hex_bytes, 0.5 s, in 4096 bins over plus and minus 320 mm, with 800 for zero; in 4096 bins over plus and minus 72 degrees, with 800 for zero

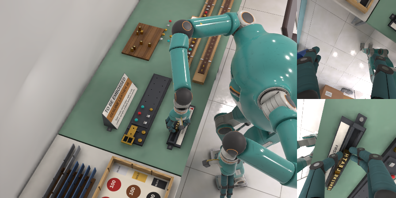R 128 1355 846, -5 100 0, -99 -5 -11, 16, tips 0 -18 145, 12 14 145, -12 17 146. L 258 1159 523, 0 100 0, -9 0 100, 126, tips 0 75 145, 12 -74 147, -12 -74 147. Base. Camera 1394, 0 80 60, 100 0 0

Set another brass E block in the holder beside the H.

7E480F75D800800800DCC800800800800810807800800800800800800800800800000800800800800800800800800800800800800
